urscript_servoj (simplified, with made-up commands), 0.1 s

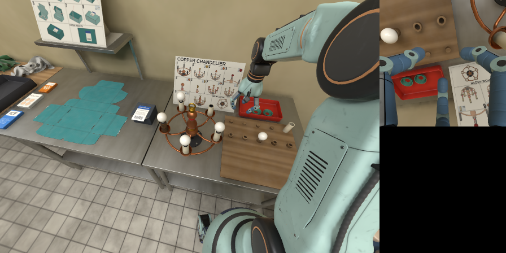R joints 9 19 97 1 59 -40, 483 -74 1078, -1 1 -100, 86 51 0, 57, tips 0 -37 147, 32 18 147, -32 18 147. Torso joints 304. Base. Head -4 54. Camera 43 205 1547, 59 -4 -81, -7 -100 0
servoj([0.1563, 0.3307, 1.6896, 0.0244, 1.0302, -0.7015])
rq_move(152)
set_thumb([0.000, -0.037, 0.147])
set_index([0.032, 0.018, 0.147])
set_middle([-0.032, 0.018, 0.147])
set_torso([0.304])
set_base([0.000, 0.000, 0.0000])
set_head([-0.0701, 0.9431])

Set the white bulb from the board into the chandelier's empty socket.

servoj([0.2533, 0.3119, 1.7678, 0.0254, 0.9706, -0.6901])
set_index([0.032, 0.019, 0.146])
set_base([0.000, 0.000, -0.0001])
